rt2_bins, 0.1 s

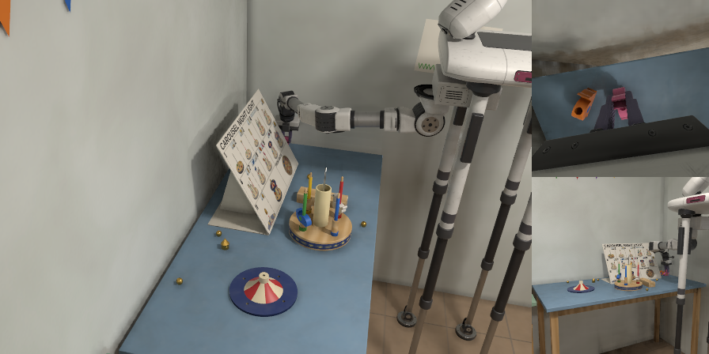R 808 -315 845, 1 -18 -98, -100 -6 0, 19. Base. Camera 436 1800 1912, 18 -84 -51, -97 -23 3

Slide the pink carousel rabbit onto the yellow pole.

0 126 130 132 128 128 131 254 128 128 128
